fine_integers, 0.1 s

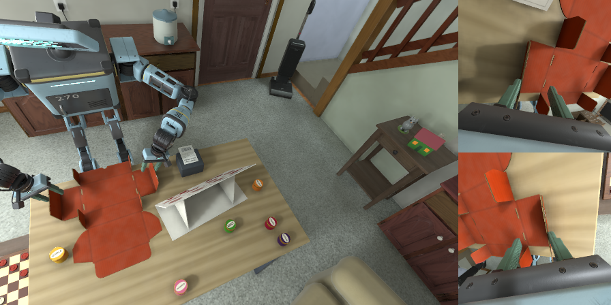R 527 -190 92, 1 37 -93, -1 -93 -37, 55. L 531 204 92, 0 -37 -93, 0 -93 37, 55. Base. Camera 1197 115 1075, -49 40 -78, 44 88 17
52730,-19027,9188,-27667,149,-163,5513,53106,20434,9203,27653,42,-4,5511,0,0,0

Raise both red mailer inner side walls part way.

52755,-16262,8378,-27534,112,-61,5498,53127,17734,8500,27481,-1,-75,5498,9,-6,-2
